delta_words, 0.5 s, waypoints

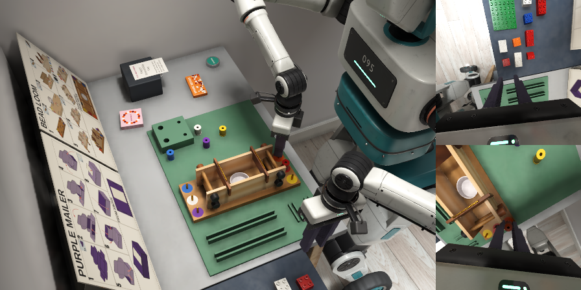R 178 1046 836, -1 100 0, 30 0 95, 20. L 215 957 492, -13 99 -5, -91 -14 -38, 31. Base. Camera 1114, 0 78 63, 100 0 0

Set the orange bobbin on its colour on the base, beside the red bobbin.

R down 12 tipaway 0 close 11 L right 0 B500500500
